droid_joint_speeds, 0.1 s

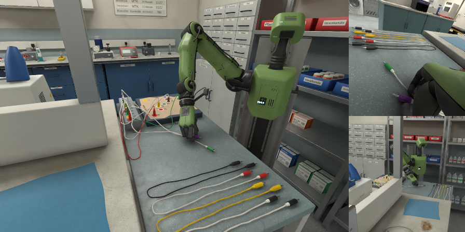R joints -27 142 121 5 147, 486 -212 -1, -9 29 -95, 98 22 -3, 12, tips 17 28 106, 17 66 108, 6 43 74, -10 40 66. Torso joints 466. Base. Camera 1058 35 411, -76 -47 -45, -52 85 1

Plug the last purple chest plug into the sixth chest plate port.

[0.00, 0.00, 0.00, 0.00, 0.00, 0.94, 0.000, 0.016, 0.000, 0.000, -0.015, 0.000, 0.000, 0.000, 0.000, 0.000, 0.000, 0.000, 0.000, 0.000, 0.000, 0.00]
